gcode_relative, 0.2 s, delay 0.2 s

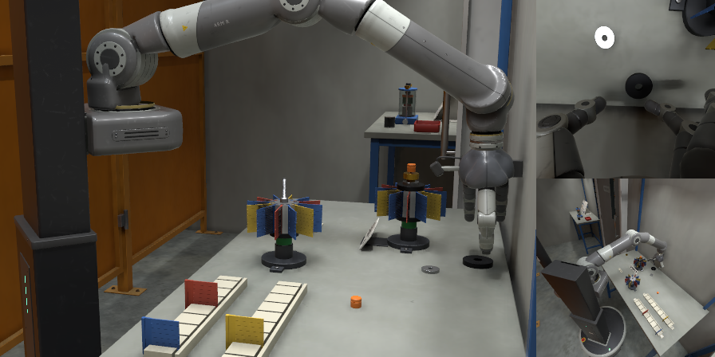R 612 -494 922, 4 -4 -100, 69 72 0, 63, tips 0 -44 170, 30 124 157, 0 42 172, -30 125 157. Base. Camera -359 -1433 1296, 46 87 -20, 88 -47 0

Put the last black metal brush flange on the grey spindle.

G91 G1 X-0.9 Y-0.6 Z-1.2 A0.0 B0.0 C0.0 S63.7
